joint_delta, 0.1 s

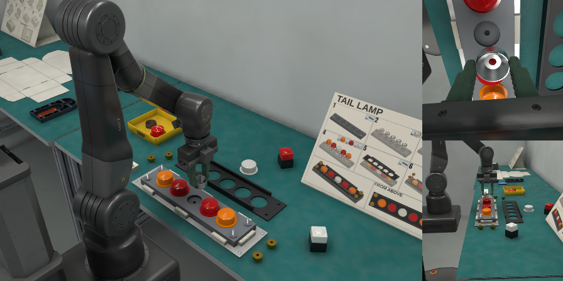R joints -9 13 119 0 47 -80, 348 -23 118, 1 0 -100, 100 -1 1, 40. Torso joints 410. Base. Camera -335 -735 902, 60 58 -55, 69 -73 -2

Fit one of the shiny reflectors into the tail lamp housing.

R463505518506477533495 B500500500
